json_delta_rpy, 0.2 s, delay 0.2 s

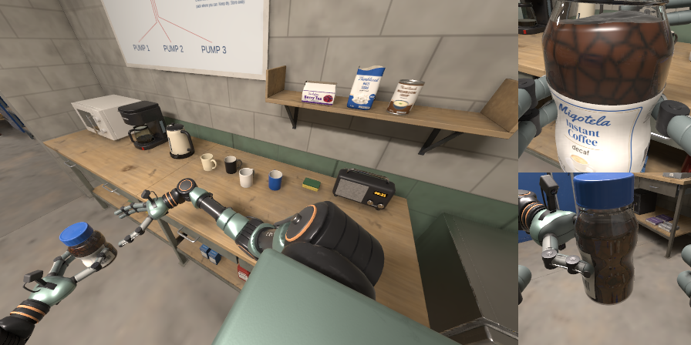R 665 -167 206, 43 88 -19, 90 -44 0, 118, tips 0 -68 146, 12 67 147, -12 67 147. L 708 -75 160, 40 -91 -10, -92 -40 -1, 65, tips 0 40 145, 12 -41 146, -12 -41 146. Camera 98 -78 699, 38 -70 -60, -88 -48 0

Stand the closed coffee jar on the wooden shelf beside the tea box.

{"right": {"position": {"x": 5.4, "y": 11.2, "z": -1.7}, "rotation": {"roll": 1.0, "pitch": -0.5, "yaw": 0.0}, "grip": 0.89, "thumb": {"thumb_x": 0.0, "thumb_y": 6.6, "thumb_z": 0.0}, "index": {"index_x": 0.0, "index_y": -3.5, "index_z": 0.1}, "middle": {"middle_x": 0.0, "middle_y": -4.0, "middle_z": -0.1}}, "left": {"grip": 0.39}}
